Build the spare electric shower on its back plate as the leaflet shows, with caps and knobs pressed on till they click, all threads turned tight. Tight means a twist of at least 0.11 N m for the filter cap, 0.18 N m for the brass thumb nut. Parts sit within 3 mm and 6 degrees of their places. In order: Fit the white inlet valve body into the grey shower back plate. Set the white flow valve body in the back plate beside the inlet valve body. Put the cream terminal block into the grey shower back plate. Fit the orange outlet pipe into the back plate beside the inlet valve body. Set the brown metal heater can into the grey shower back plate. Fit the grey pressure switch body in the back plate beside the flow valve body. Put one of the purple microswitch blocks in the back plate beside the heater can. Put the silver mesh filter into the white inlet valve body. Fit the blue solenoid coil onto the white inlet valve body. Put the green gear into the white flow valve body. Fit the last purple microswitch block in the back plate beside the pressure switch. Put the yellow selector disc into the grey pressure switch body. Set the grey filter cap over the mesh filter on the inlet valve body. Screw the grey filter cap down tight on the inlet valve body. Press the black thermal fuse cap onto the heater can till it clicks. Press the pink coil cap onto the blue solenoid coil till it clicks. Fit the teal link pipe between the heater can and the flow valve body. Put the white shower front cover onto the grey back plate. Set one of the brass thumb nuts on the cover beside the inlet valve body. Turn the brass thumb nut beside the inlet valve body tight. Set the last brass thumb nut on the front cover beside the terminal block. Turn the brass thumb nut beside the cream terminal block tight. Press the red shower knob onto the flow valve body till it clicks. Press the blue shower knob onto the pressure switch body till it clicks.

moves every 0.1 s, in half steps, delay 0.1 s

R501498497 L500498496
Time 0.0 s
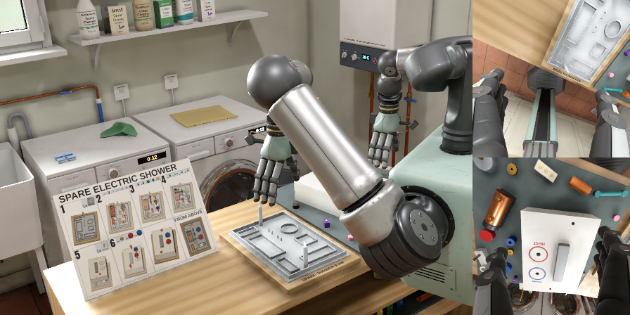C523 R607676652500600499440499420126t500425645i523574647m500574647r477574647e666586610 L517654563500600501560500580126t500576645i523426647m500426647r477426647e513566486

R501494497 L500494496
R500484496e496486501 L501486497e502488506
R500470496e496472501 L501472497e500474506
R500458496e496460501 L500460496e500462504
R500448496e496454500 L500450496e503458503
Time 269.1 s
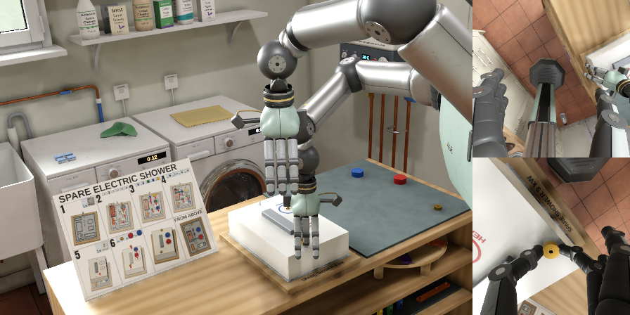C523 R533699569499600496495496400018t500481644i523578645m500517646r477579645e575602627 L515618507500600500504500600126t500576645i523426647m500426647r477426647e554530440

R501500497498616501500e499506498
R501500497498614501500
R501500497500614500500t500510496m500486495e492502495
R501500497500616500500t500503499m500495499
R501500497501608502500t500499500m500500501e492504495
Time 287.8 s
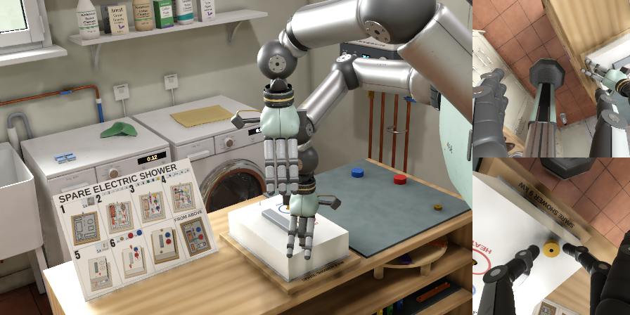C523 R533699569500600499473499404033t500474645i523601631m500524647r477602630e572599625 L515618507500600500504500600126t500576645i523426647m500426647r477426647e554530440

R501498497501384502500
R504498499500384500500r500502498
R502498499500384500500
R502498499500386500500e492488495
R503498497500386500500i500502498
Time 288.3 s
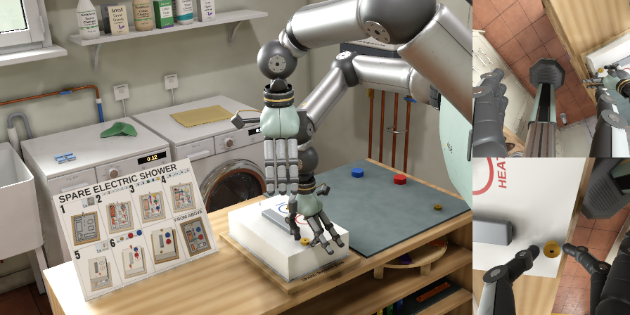C523 R533699570500600498571499430033t500474645i523601631m500524647r477601631e572597625 L515618506500600500504500600126t500576645i523426647m500426647r477426647e554530440

R500496496501384502500
R501498497501386502500
R502498499500386500500e488488492
R504498499502386499500i500503497
R503498497501388502500
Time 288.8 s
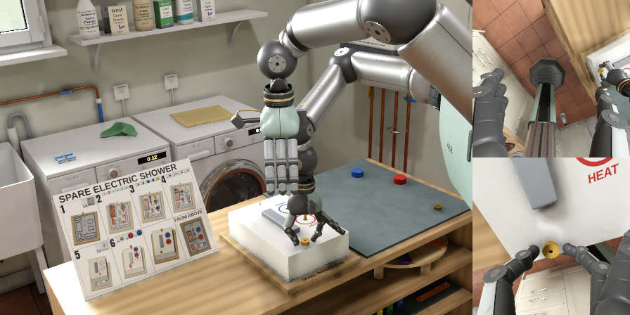C523 R533699570501600499595499530033t500474645i523600631m500525647r477601631e570594624 L515618506500600500504500600126t500576645i523426647m500426647r477426647e554530440

R503498497500394500500t500501500i500502498m500498500r500502498
R502498499500434500500t500505500m500495500
R502498499500476500500m500495500
Rt500505500m500495500
Rt500505500m500496500
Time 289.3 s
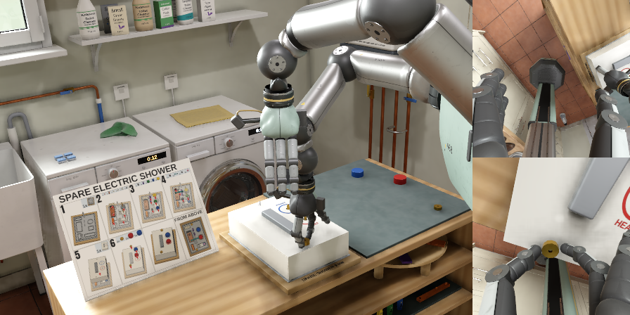C523 R533699570501600499552500586026t500477645i523600632m500520647r477600632e569593624 L515618507500600500504500600126t500576645i523426647m500426647r477426647e554530440

Rt500503499i500502498m500495498r500502498
Rt500507498i500499500m500489496r500499500
Rt500511496i500496503m500483493r500496503
Rt500511496i500494504m500483493r500494504
R503498497500506500500t500513495i500495503m500482493r500495503
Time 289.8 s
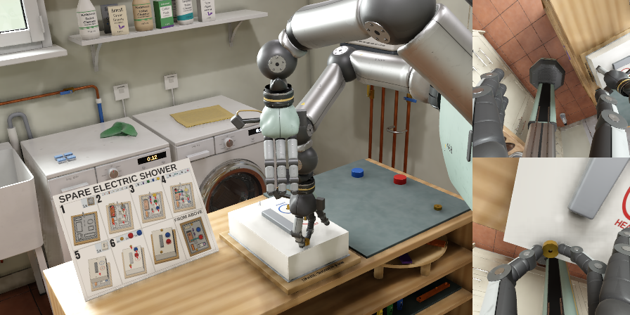C523 R533699570501600499552500585019t500479645i523594636m500516646r477595636e569593624 L515618507500600500504500600126t500576645i523426647m500426647r477426647e554530440

R503500497500518500500i500497502r500497502
R501500497500554500500e497502499
R501498497500592500500t500512496r500501499
R503498497500608500500
R502498499500612500500i500502499e503510501
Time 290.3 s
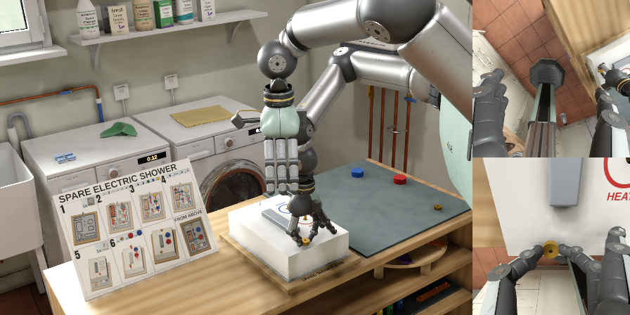C523 R533699570501600499586500551019t500480644i523587641m500517646r477586642e570593624 L515618506500600500504500600126t500576645i523426647m500426647r477426647e554530440

R502498499500614500500
R501498497501614502500
R501498497503612501500e497506499
R502498499500612500500
R502498499500614500500
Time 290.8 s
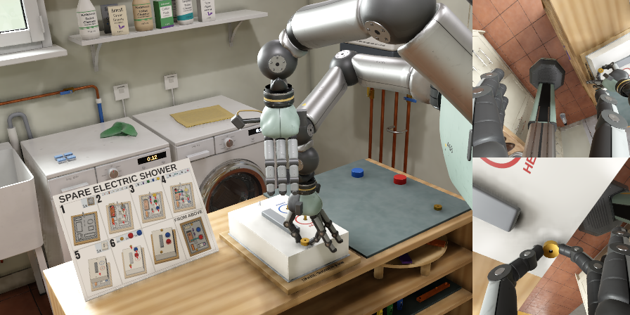C523 R533699569500600499586499450018t500480644i523588640m500517646r477584643e571596625 L515618506500600500504500600126t500576645i523426647m500426647r477426647e554530440

R502500499500614500500
R502500499500614500500e497504497
R502498499500614500500
R502498499500612500500
R502500499500612500500
